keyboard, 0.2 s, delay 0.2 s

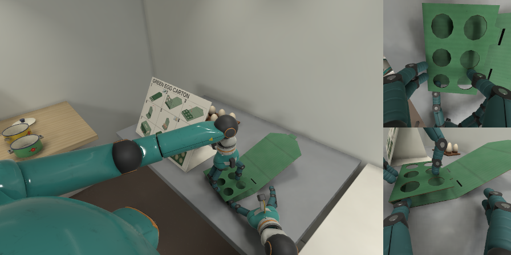R 168 621 519, -6 31 95, 98 -14 11, 126, tips 0 -75 145, 12 74 147, -12 74 147. L 90 595 571, 4 100 3, 91 -5 41, 70, tips 0 45 146, 12 -42 147, -12 -42 146. Base. Camera 644, -3 54 84, 100 6 0

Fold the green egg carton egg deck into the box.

L> f2 x17 thumb 0 29 8 index 0 -20 4 middle 0 -19 4
